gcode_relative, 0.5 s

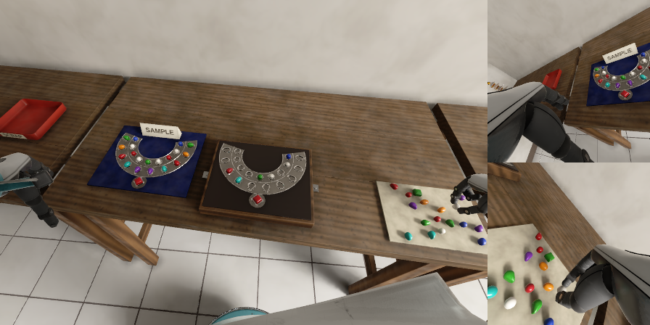R 275 -609 51, 1 -1 -100, 100 -9 1, 3, tips 15 33 124, 16 59 125, 6 44 72. L 412 302 199, 2 1 -100, -94 -34 -2, 96, tips 15 12 123, 21 -106 124, 4 -106 125. Base. Head -12 53. Camera 122 -16 593, 59 -13 -80, -21 -98 0

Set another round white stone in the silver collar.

T1 G91 G1 X44.7 Y104.1 Z20.3 A0.4 B-0.1 C5.2 S0.0
